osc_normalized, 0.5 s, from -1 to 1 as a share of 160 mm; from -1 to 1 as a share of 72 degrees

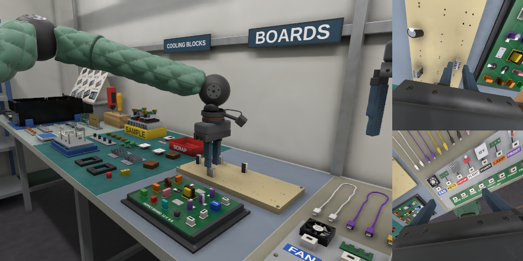R 740 8 231, 0 0 -100, 0 -100 0, 110. L 710 459 51, -1 -1 -100, -96 -29 1, 24. Camera 332 -116 308, 48 85 -23, 87 -49 1

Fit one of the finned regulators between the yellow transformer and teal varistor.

[-0.003, -0.001, 0.002, 0.000, 0.000, 0.000, -1.00, 0.005, -0.004, -0.010, 0.000, 0.000, 0.000, 0.57]
